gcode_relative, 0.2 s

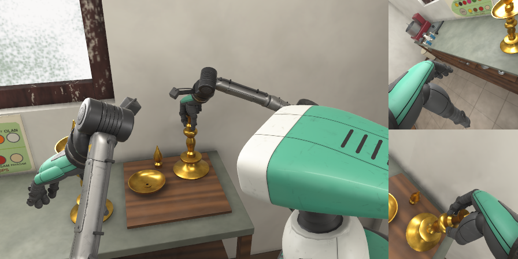R 530 -463 984, -1 0 -100, 73 -69 0, 22, tips 11 28 124, 24 62 124, 6 67 126, -11 44 56, -22 42 51. L 521 134 1137, 0 0 -100, -100 0 0, 96, tips 15 12 123, 21 -106 124, 4 -106 125, -13 -107 122, -28 -104 102. Base. Camera 143 514 1568, 31 -81 -50, -94 -35 -1

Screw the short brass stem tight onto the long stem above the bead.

T1 G91 G1 X0.0 Y0.0 Z0.0 A0.0 B0.0 C0.0 S23.3
T1 M100 (thumb) -2.9 -8.1 1.0
T1 M100 (index) 1.0 3.1 -0.1
T1 M100 (middle) -0.3 5.6 1.1
